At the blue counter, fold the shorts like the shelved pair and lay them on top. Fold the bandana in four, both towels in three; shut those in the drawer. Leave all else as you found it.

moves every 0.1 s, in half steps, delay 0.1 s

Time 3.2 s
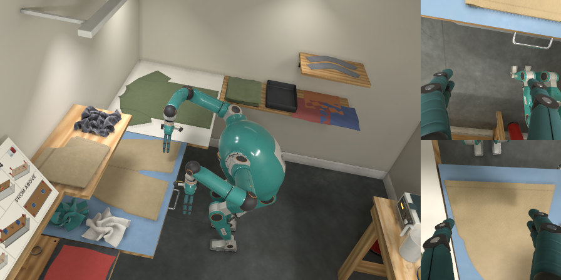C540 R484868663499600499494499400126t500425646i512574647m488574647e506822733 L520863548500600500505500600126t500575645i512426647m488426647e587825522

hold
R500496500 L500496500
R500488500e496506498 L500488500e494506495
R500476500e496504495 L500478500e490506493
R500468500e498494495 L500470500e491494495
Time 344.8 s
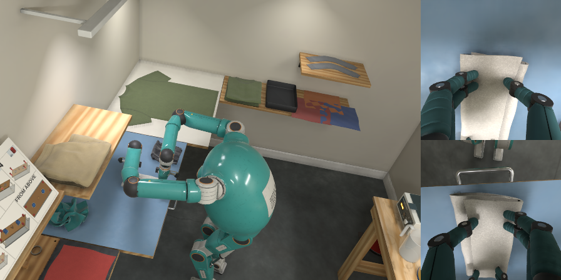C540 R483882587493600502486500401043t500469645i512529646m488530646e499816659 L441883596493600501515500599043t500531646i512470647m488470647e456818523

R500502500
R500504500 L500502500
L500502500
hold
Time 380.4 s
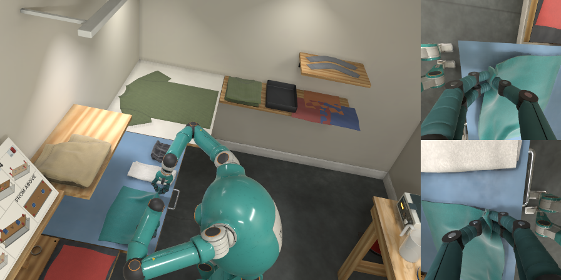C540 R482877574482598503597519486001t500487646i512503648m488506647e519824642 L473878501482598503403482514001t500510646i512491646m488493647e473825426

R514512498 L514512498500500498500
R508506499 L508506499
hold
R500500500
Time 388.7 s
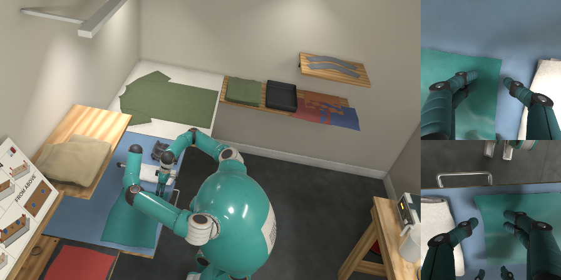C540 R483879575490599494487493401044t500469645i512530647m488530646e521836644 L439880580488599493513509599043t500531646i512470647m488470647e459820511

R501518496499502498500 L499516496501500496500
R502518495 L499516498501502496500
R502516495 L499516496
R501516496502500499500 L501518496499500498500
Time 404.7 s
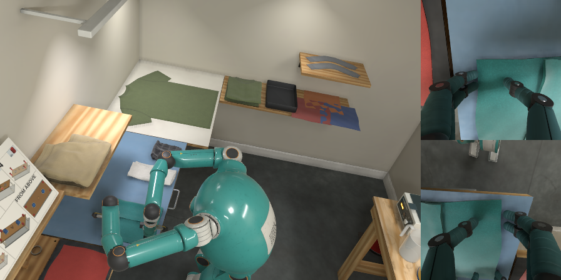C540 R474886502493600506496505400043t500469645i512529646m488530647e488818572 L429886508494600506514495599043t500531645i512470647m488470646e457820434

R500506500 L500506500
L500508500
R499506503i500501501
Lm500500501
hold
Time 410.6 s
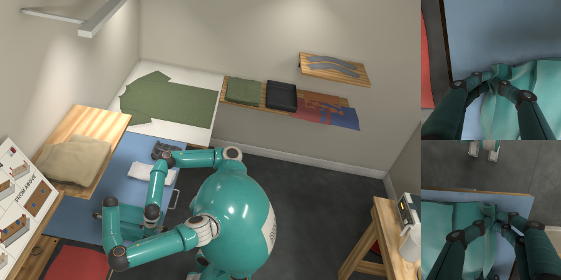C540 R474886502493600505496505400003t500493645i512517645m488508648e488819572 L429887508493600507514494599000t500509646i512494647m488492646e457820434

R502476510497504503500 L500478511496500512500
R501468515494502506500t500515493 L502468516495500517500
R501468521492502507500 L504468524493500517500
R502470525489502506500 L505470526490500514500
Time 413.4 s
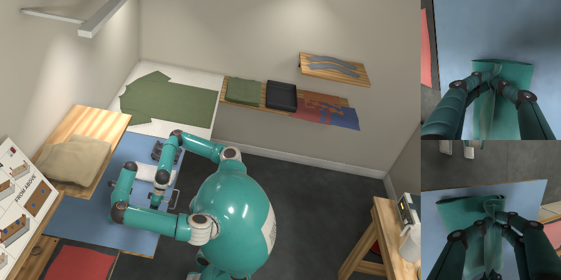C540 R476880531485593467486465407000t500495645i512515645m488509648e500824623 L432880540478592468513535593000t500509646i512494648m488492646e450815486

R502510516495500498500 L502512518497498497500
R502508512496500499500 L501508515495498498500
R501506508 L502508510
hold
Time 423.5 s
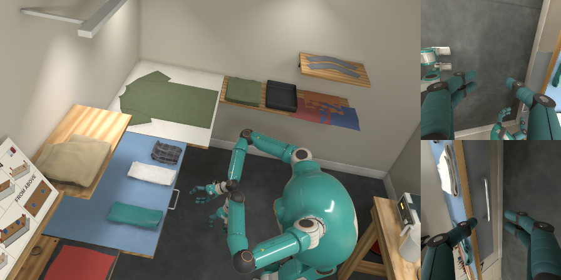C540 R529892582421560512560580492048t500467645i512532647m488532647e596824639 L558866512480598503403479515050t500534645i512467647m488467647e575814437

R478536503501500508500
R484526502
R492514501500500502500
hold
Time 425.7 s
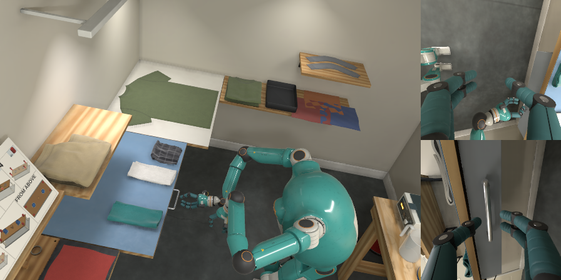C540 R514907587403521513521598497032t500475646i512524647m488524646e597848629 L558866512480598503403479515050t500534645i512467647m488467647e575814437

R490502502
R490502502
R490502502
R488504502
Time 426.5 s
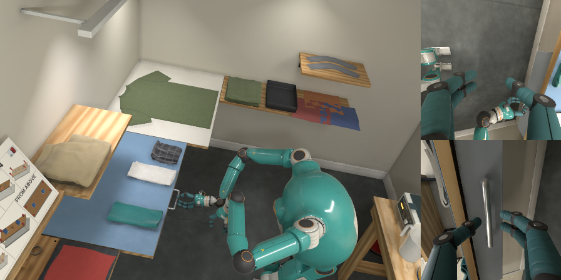C540 R509908588403521514521598497032t500475646i512524647m488524646e597848627 L558866512480598503403479515050t500534645i512467647m488467647e575814437

R490502504
R488502502500500502500
R488502500
R490504502
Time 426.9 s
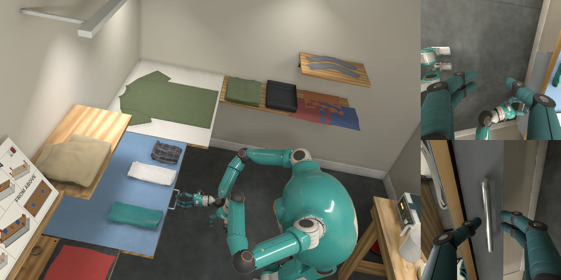C540 R507909588403520514520598497032t500475646i512524647m488524646e596849626 L558866512480598503403479515050t500534645i512467647m488467647e575814437

R492504501
R492502501
hold
hold
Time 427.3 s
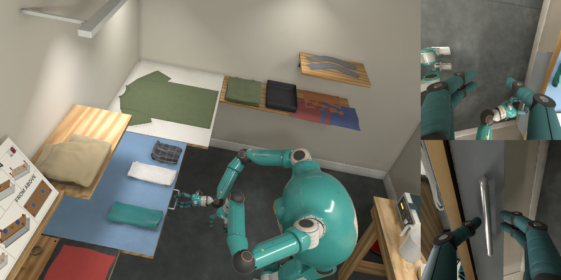C540 R505909588403520513520598497032t500475646i512524647m488524646e596850625 L558866512480598503403479515050t500534645i512467647m488467647e575814437

hold
Rt500506499i500494499m500496500
hold
Rt500506500i500495500m500495500
Rt500505500i500496500m500496500
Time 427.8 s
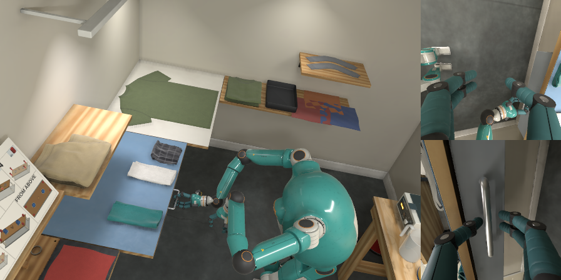C540 R505909588403520513520598497025t500479645i512520646m488521646e596849625 L558866512480598503403479515050t500534645i512467647m488467647e575814437

Rt500504500i500496500m500496500
Rt500505500i500495500m500496500
Rt500505500i500495500m500496500
Rt500505500i500496500m500496500
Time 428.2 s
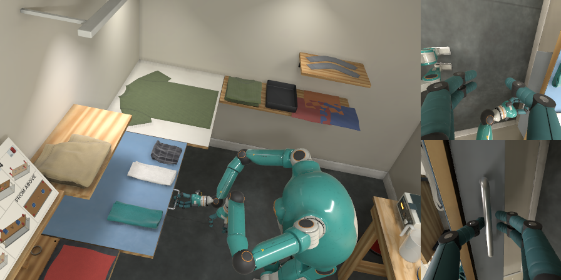C540 R505909588403520513520598497014t500485646i512514646m488516646e596849625 L558866512480598503403479515050t500534645i512467647m488467647e575814437

Rt500499500i500495500m500495500
Ri500495500m500495500
Ri500495500m500495500
Ri500495500m500495500
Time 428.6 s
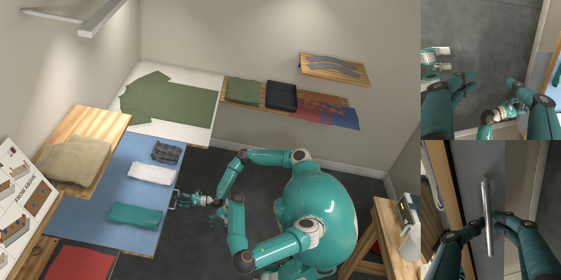C540 R505909588403520513520598497009t500485646i512510647m488512646e596849625 L558866512480598503403479515050t500534645i512467647m488467647e575814437

Ri500496500m500495500
Ri500497500m500495500
Rt500505498i500497499m500498499
Rt500513495i500493496m500493496
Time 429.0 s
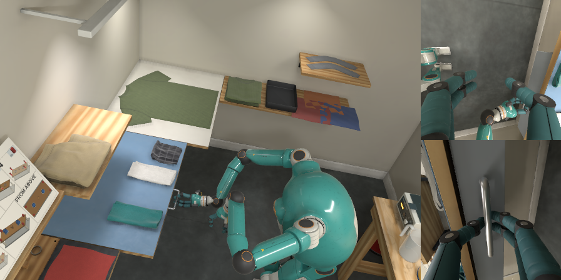C540 R505909588403520513520598497004t500484646i512505647m488506647e596849625 L558866512480598503403479515050t500534645i512467647m488467647e575814437

Rt500520492i500487494m500489494
Rt500521490i500485492m500487493
Rm500488494
Rt500515492m500490495
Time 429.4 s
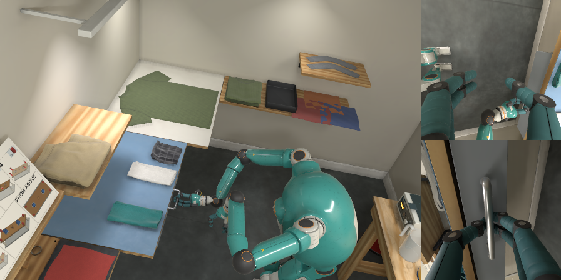C540 R504909588403520514520598497000t500493643i512500644m488501644e596849625 L558866512480598503403479515050t500534645i512467647m488467647e575814437

hold
Ri500489495
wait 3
Rt500515492
hold
hold
R512504498500500498500
R520504497
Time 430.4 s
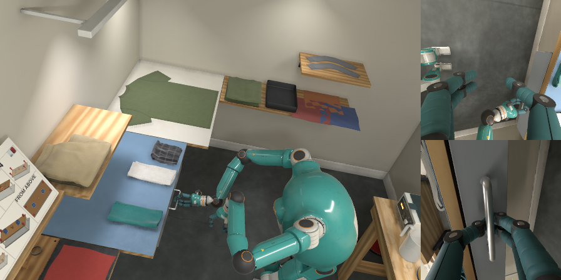C540 R505909588403520514520598497000t500493643i512499644m488500643e596849625 L558866512480598503403479515050t500534645i512467647m488467647e575814437

R530504495499500496500i500489494
R538504494
R542504494499500496500
R542504494499500496500e504494514
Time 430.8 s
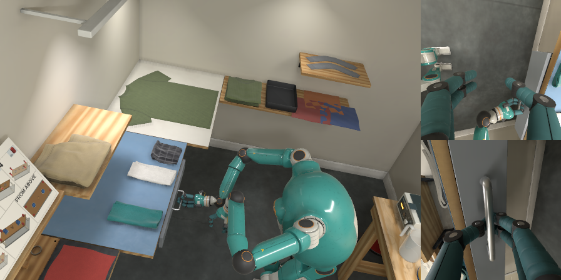C540 R511909587403522514522598497000t500493643i512499644m488500643e597849628 L558866512480598503403479515050t500534645i512467647m488467647e575814437

R542504494499500496500
R542504496499500496500
R542504496499500496500
R542504496499500496500
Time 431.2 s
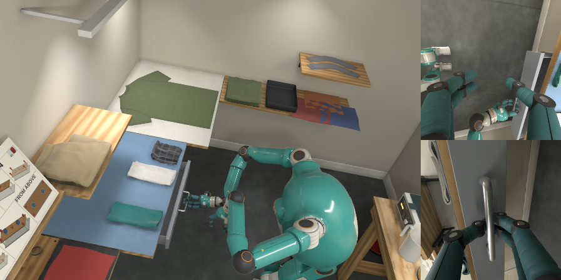C540 R519909586404525513525597497000t500493643i512499644m488499643e598848631 L558866512480598503403479515050t500534645i512467647m488467647e575814437

R542504496499500496500
R542504496499500496500
R542504496499500494500
R542504496499500494500
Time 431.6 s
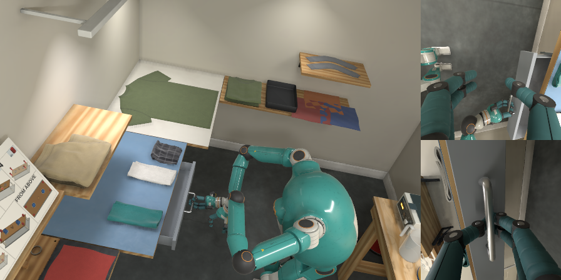C540 R527909585405528513527596496000t500493643i512498644m488499643e600848633 L558866512480598503403479515050t500534645i512467647m488467647e575814437

R542504496499502494500
R540504496499500494500e503498504
R540504496499500494500
R542502496
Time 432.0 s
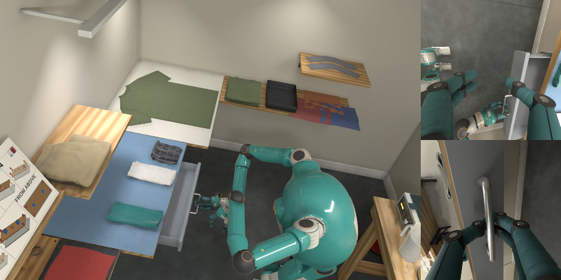C540 R535909584406532513531595495000t500494643i512498644m488499643e601848635 L558866512480598503403479515050t500534645i512467647m488467647e575814437

R542502496501500494500
R542502496501500494500
R542502496499500494500
R540502496
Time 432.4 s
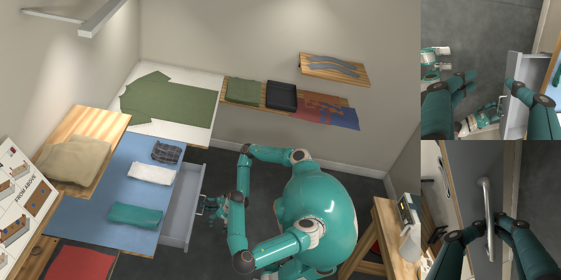C540 R543909583407535513535594495000t500494643i512498644m488499643e602848637 L558866512480598503403479515050t500534645i512467647m488467647e575814437

R532502497499500496500
R524502498
hold
R506502501
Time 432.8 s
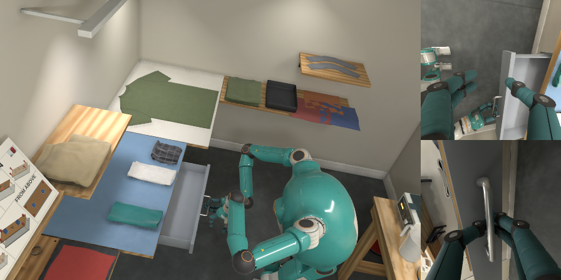C540 R549910582408538513537593495000t500494643i512498644m488499643e604849638 L558866512480598503403479515050t500534645i512467647m488467647e575814437

hold
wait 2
R506502499500500498500
R512502498
R514502500500500498500
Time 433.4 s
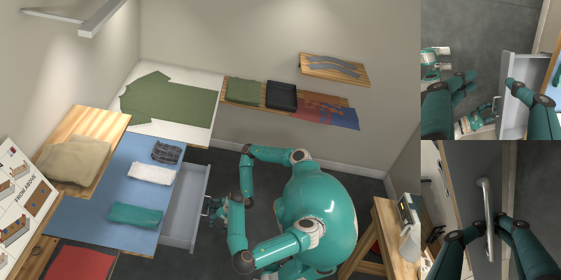C540 R550910582408538513538592495000t500494643i512498644m488499643e604849638 L558866512480598503403479515050t500534645i512467647m488467647e575814437

R514502500
R514502500500502498500
R514502498
R514500498500500498500
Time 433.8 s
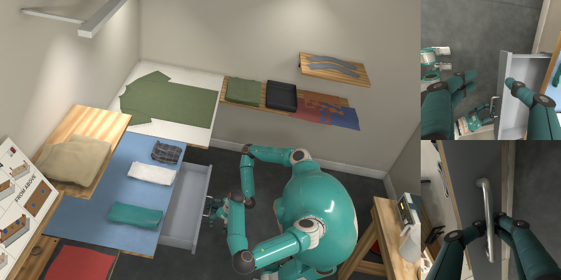C540 R552910582409539513539592494000t500494643i512498644m488499643e604850638 L558866512480598503403479515050t500534645i512467647m488467647e575814437

R514500500
R514502500500500498500
R514502498499500496500
R514500498
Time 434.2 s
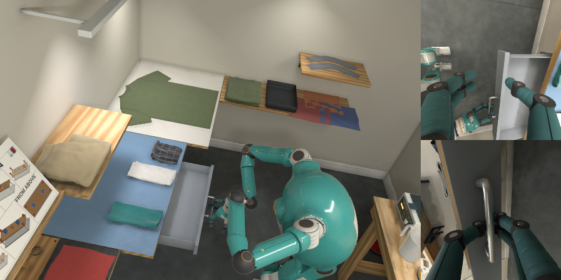C540 R555910581410541513540591494000t500494643i512498644m488499643e605850639 L558866512480598503403479515050t500534645i512467647m488467647e575814437

R514500500
R514500500500500498500e498498498
R514500498
R512500498500500498500
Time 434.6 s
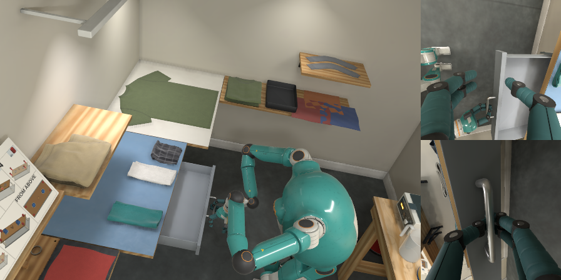C540 R557910581410542513542591494000t500494643i512498644m488499643e605850639 L558866512480598503403479515050t500534645i512467647m488467647e575814437

R512500498
R514500498500500498500
R514500498
R514500498500500498500
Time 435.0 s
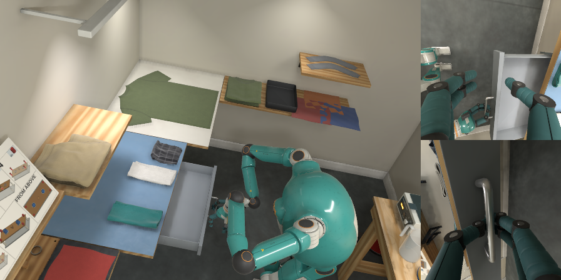C540 R560910581411544513543590494000t500494643i512498644m488499643e605850639 L558866512480598503403479515050t500534645i512467647m488467647e575814437

R514500498500500498500
R514500498500500498500
R514500498500500498500
R514500498500500498500
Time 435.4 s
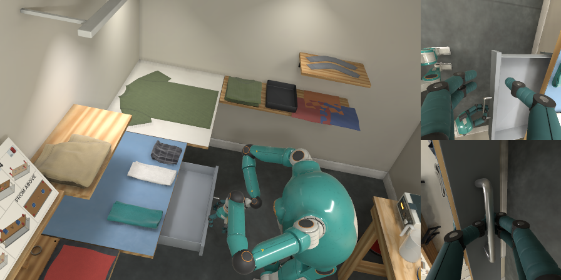C540 R562910580412545513545589494000t500494643i512498644m488499643e605851639 L558866512480598503403479515050t500534645i512467647m488467647e575814437

R514500498500500498500
R514500498500500498500
R514500498
R514500498500500498500
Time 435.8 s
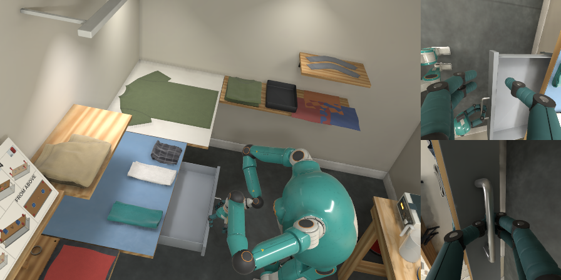C540 R565910580412546513546589493000t500494643i512498644m488499643e606852639 L558866512480598503403479515050t500534645i512467647m488467647e575814437

R514500500
R512500500500500498500
R512500498500500498500
R514500498500500498500
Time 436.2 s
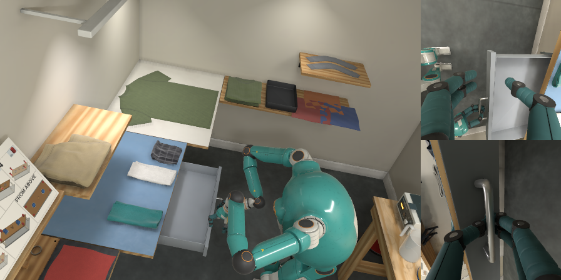C540 R567910579413548513547588493000t500494643i512498644m488499643e606852639 L558866512480598503403479515050t500534645i512467647m488467647e575814437

R514500498500500498500
R514500498499500496500
R514500498
R512500500
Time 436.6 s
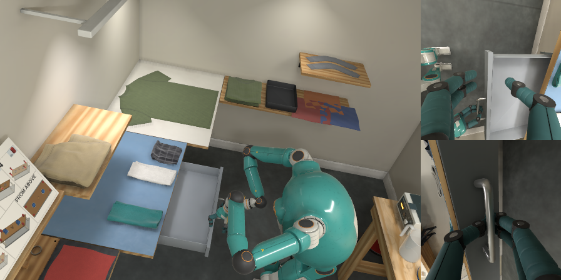C540 R570910579414550513549587493000t500494643i512498644m488499643e606853639 L558866512480598503403479515050t500534645i512467647m488467647e575814437

R512500498500500498500
R514500498
R514500498497500496500
R514500498
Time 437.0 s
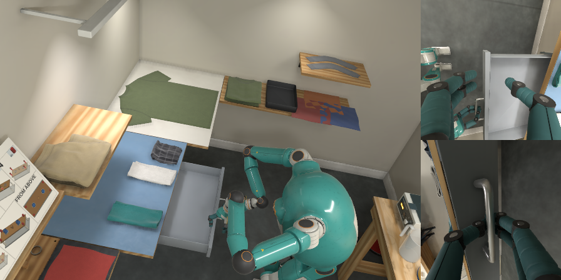C540 R572910579415551512550586493000t500494643i512498644m488499643e607853639 L558866512480598503403479515050t500534645i512467647m488467647e575814437

R514500498500500498500
R514500498
R514500498500500498500
R514500498499500496500
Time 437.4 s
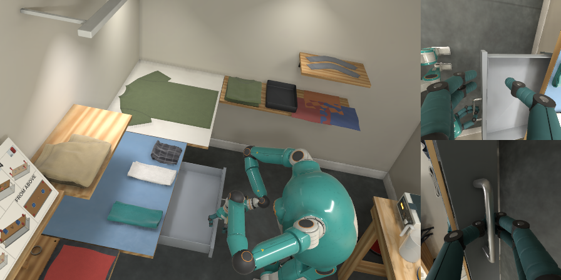C540 R575910578415552512552585492000t500494643i512498644m488499643e607854639 L558866512480598503403479515050t500534645i512467647m488467647e575814437

R514500498
R512500500500500498500
R512500498500500498500e497498496
R514500498500500498500
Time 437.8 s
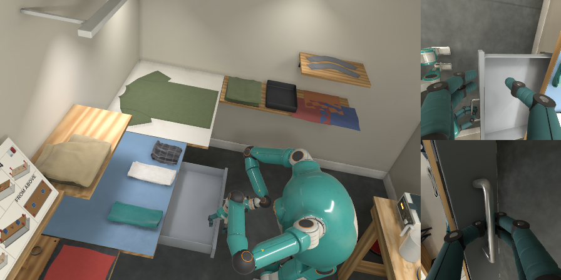C540 R577910578417554512553584492000t500494643i512498644m488499643e608855639 L558866512480598503403479515050t500534645i512467647m488467647e575814437

R514500498500500498500
R514500498500500498500
R514498498500500498500
R514500498499500496500
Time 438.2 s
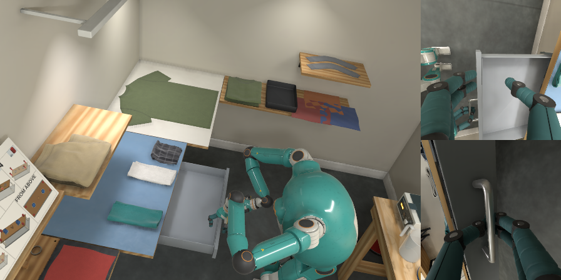C540 R580910578418555512555583492000t500494643i512498644m488499643e608855639 L558866512480598503403479515050t500534645i512467647m488467647e575814437

R514500498
R514500498500500498500
R514500498500500498500
R512500498500500498500
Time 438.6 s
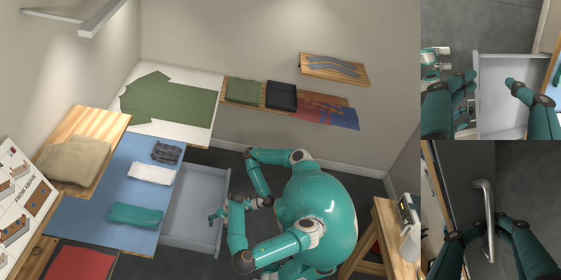C540 R582910577419557512556582492000t500494643i512498644m488499643e608856638 L558866512480598503403479515050t500534645i512467647m488467647e575814437

hold
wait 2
R500500500
hold
hold
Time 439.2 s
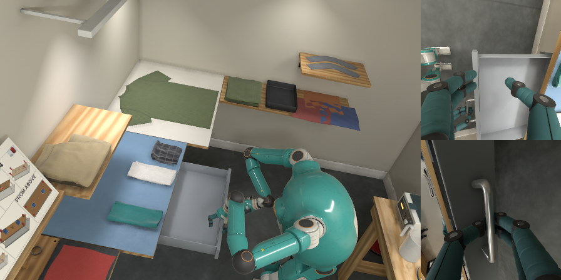C540 R582910577419558512557582491000t500494643i512498644m488499643e608856639 L558866512480598503403479515050t500534645i512467647m488467647e575814437

hold
R500500500
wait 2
Ri500490494
Rt500509495i500498497m500497498
Rt500499500i500505501m500504502
Rt500490502i500513502m500512503
Rt500481502i500519502m500516502
Rt500478502i500523502m500521502
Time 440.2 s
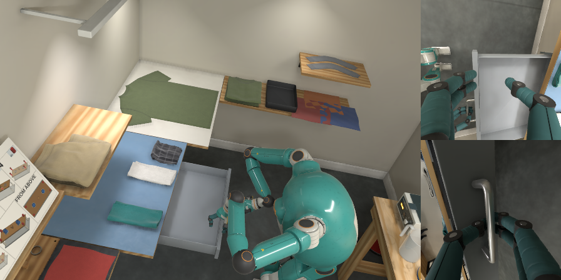C540 R582910577419558512557582492000t500489644i512506645m488506645e608856639 L558866512480598503403479515050t500534645i512467647m488467647e575814437

Rt500486501m500518501
Rt500495500
Rt500497501m500505500
Ri500501500
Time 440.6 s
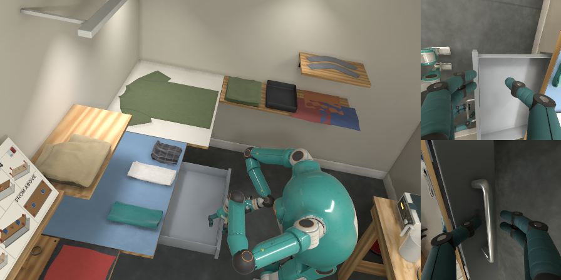C540 R583910577419558512557582492033t500475645i512525647m488525647e608856639 L558866512480598503403479515050t500534645i512467647m488467647e575814437

hold
Rt500496502
hold
hold
Rt500495501
hold
hold
Rt500495501
hold
Rt500494501
hold
Rt500494500
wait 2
R500496500
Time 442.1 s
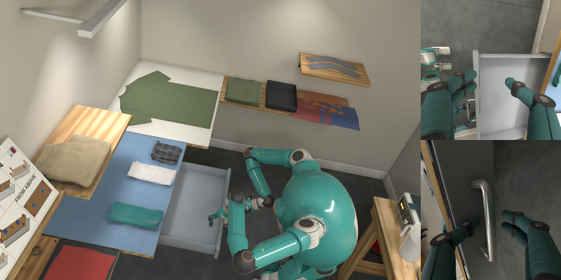C540 R583910577419558512557582492037t500472645i512526647m488526647e608856639 L558866512480598503403479515050t500534645i512467647m488467647e575814437

R504492499
R504490499t500497501
R502490500t500499501
Rt500502501
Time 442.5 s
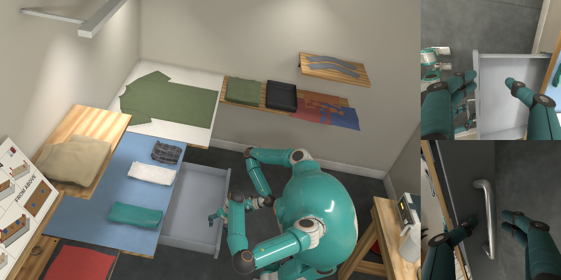C540 R583909577419558512557582492040t500469646i512526647m488526647e608856639 L558866512480598503403479515050t500534645i512467647m488467647e575814437

Rt500503500
Rt500503500
hold
B499500500
B490500500
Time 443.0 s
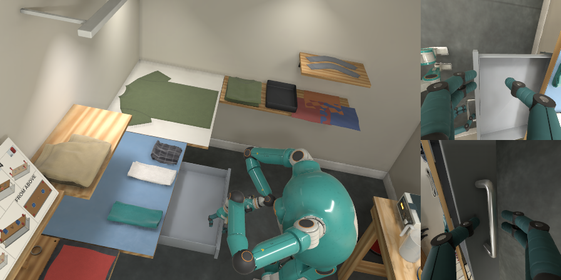C540 R583908577419558512557582492037t500472646i512526647m488526647e608855639 L558866512480598503403479515050t500534645i512467647m488467647e575814437

B475500500
B462500500
B457500501
B462500501
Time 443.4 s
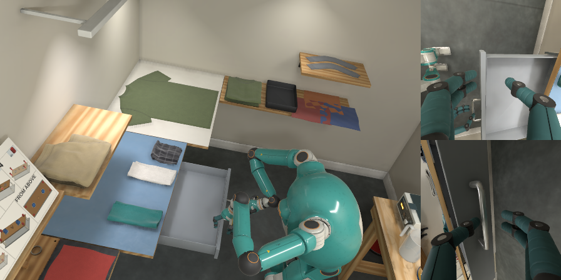C540 R595908576419558512557582492037t500472646i512526647m488526647e622855636 L569866511480598503403480515050t500534645i512467647m488467647e589814434

B477500500
hold
hold
hold
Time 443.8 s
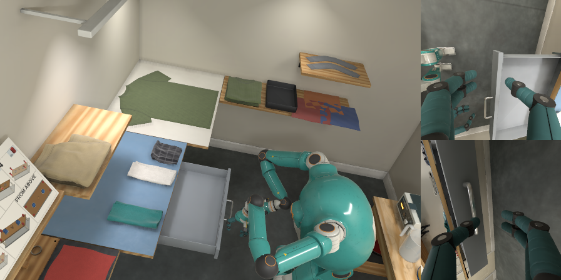C540 R604908574419557512557582492037t500472646i512526647m488526647e629856635 L579865509479598503403479514050t500534645i512467647m488467647e595814433

hold
hold
hold
hold
